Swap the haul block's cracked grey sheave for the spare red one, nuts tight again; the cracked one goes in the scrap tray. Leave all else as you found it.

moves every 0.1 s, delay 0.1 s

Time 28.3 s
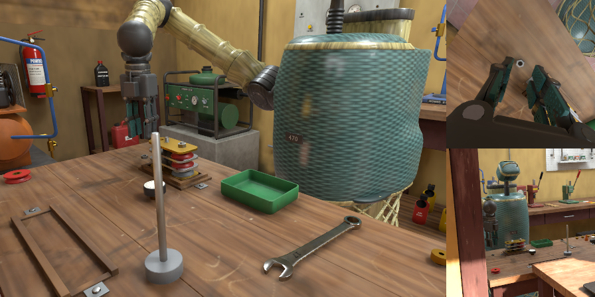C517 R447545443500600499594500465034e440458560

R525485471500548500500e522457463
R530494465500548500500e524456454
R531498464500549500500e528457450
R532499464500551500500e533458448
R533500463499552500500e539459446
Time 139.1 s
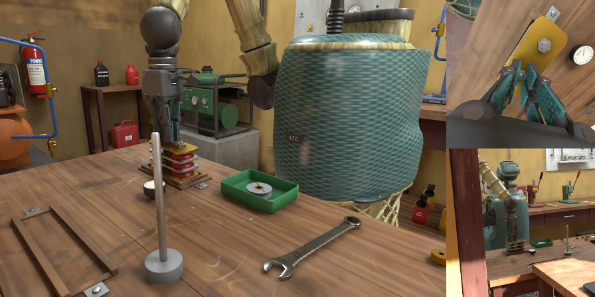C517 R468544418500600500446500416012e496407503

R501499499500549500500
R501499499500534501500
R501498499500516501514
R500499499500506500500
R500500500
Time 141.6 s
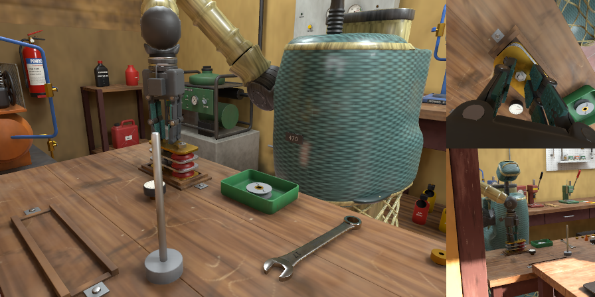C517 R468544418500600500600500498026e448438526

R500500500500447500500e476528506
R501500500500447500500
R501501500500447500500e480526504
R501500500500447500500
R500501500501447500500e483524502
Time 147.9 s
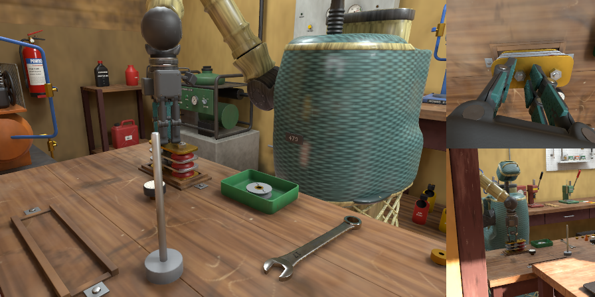C517 R468544418499600500552500414026e467421519

R501500500500450499500
R500500501500450500500e470528512
R500500501500450500500
R501501499500450500500e474527507
R501501499500450500500
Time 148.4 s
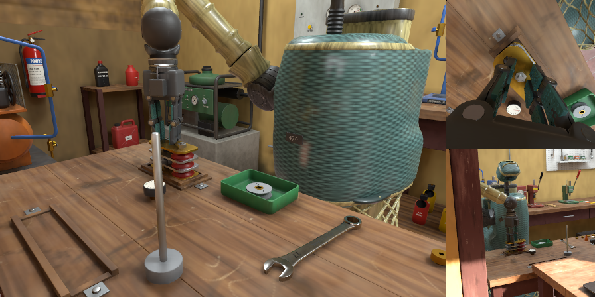C517 R468544418500600500600500503026e447439526

R500500500500450500500e478526505
R500500500500450500500
R500500500500450500500e481525504
R501500500501449500500
R500500500501453500500e485521502
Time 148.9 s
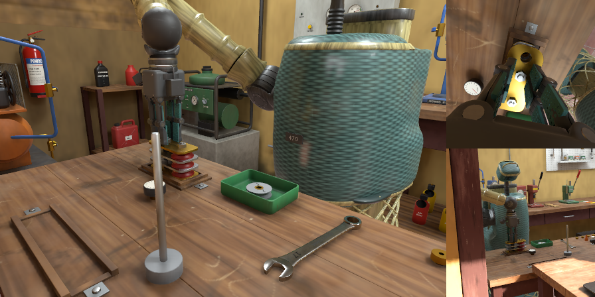C517 R468544418500600500555500583026e436452529

R501500500500471500500
hold
R501500500500499500500
R500500500500500500474
R500500500
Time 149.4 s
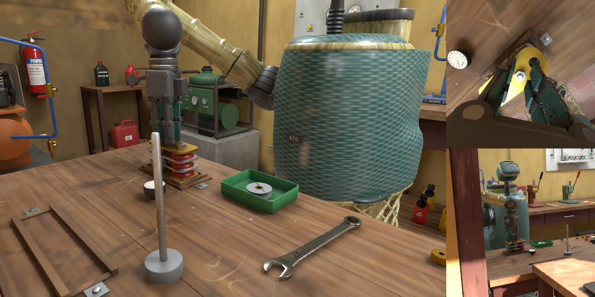C517 R468544418499600500523500597026e434456529

hold
hold
R501500499500504500500
R501500499500524500500
R501500499500544500500e513481498
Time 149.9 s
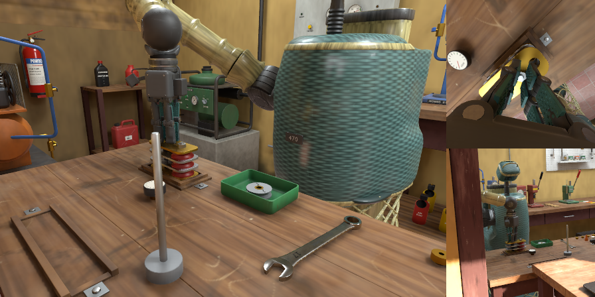C517 R468544418500600500530500596012e436454529

R501500499500553500500
R500500500500555500500e518476496
R500499500500555500500
R500499500500555500500e523473494
R500499499500555500500
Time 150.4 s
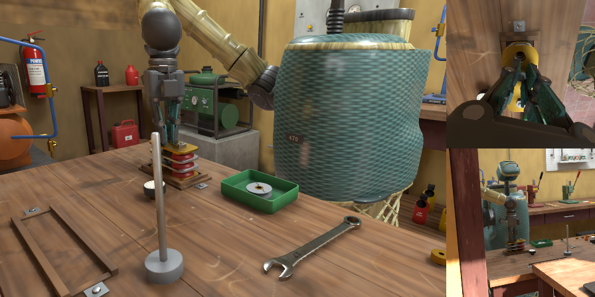C517 R468545418500600500593500536012e444443527

R500499499500555500500e528472491
R501499499500555500500
R501499499500555500500e533471488
R501499499500555501500e534471486
R500499499500555501500
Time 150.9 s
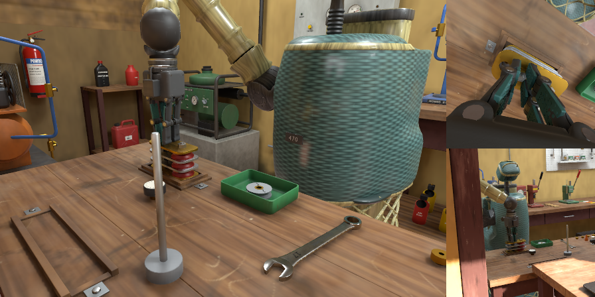C517 R468545418500600500578500438012e459427522

R500499499500556500500
R501499499500556500500e545472479
R501498499500556501500e547475477
R501498499500557501500
R501498499500558500500e551479471
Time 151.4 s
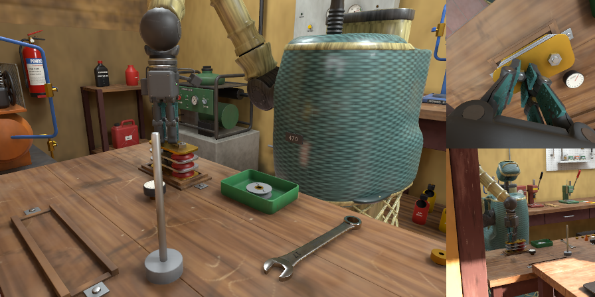C517 R468545418500600500487500401013e481413512

R501498499500556500500e549483471
R500498499500551500500
R501498499500544501500e540490475
R501498499500535501500
R500498499500526500500
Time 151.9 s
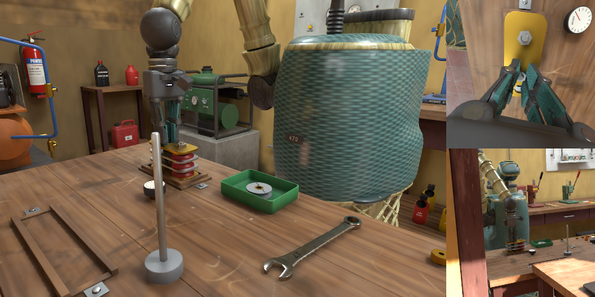C517 R468545418500600500410500456013e507404496

R500498499500516500500
hold
hold
R501498499500504501521
hold
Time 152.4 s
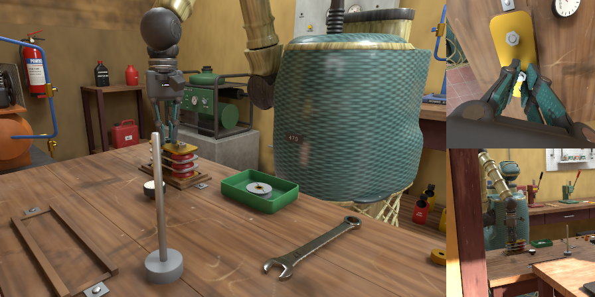C517 R468545418500600500404500471013e510404494

R501498499500503500500
hold
R500499500
R500492500
R501483500500497500540e502498513
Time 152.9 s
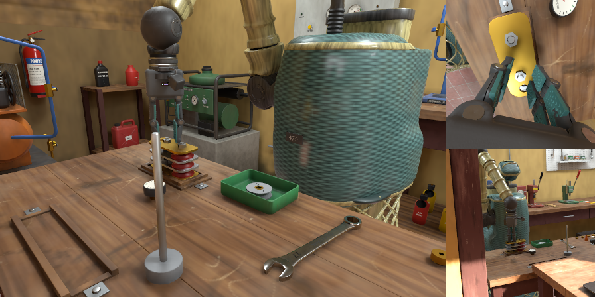C517 R468544418500600500403500474034e512403494

R501471500500481500540e492498530
R500461500500464500540e479500544
R499457501500455500540e470504550
R500458500500454500540e467508547
R500467500501463500525e471509534
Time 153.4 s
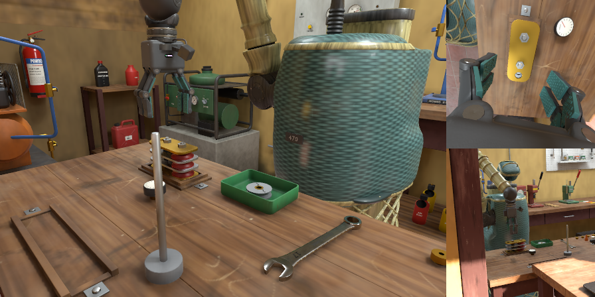C517 R468527418500600500425499434086e505403511

R500479500501475500500e472510524
R500490499500487500500e480508514
hold
hold
hold
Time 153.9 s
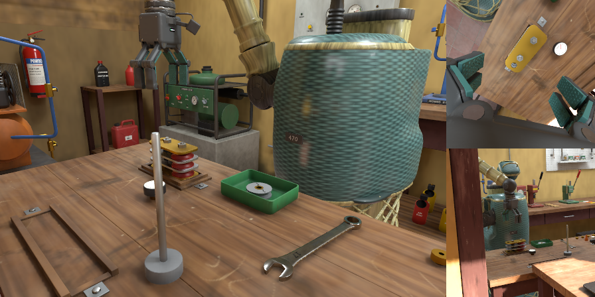C517 R468517418499600499458499409112e493407524

hold
hold
R501500500
hold
hold
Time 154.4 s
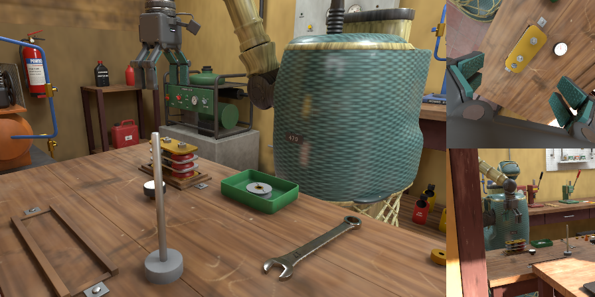C517 R468517417499600500458499409112e493407523

hold
hold
hold
hold
hold
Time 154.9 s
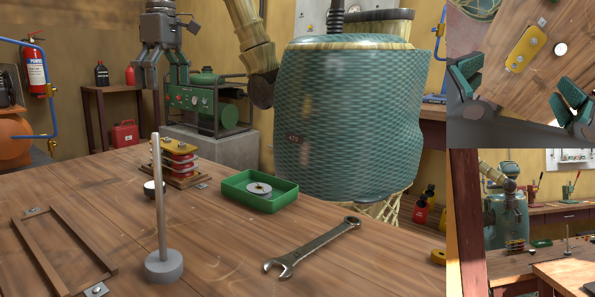C517 R468517418499600500458499409112e493407523

done
